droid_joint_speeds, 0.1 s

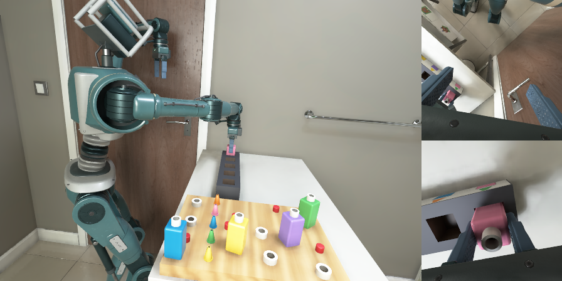R joints 86 -1 -96 42 -89 83 -104, 592 -17 86, 1 0 -100, 55 83 0, 43. L joints -17 140 66 114 149 -95 65, 266 147 427, 0 0 -100, 0 100 0, 110. Torso joints 438. Base. Camera -46 -980 479, 45 84 -29, 89 -45 7

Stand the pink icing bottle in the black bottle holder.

[0.00, -0.01, 0.00, -0.02, 0.00, 0.00, -0.01, 0.49, -0.01, 0.00, 0.00, 0.00, 0.00, 0.00, 0.00, 0.00, 0.000, 0.000, 0.000, 0.00]
